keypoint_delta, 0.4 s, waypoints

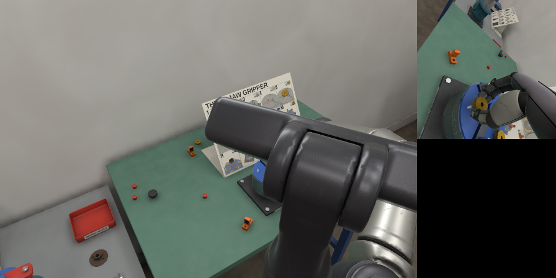R 210 738 691, 0 100 4, -100 0 0, 18, tips 13 23 104, 20 53 105, 5 54 105, -9 36 47. Base. Camera 1721, -3 64 77, 100 5 0

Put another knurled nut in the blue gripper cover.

R499505499486499502515499502t500518495i499492497m500491496r500500500 B500500500
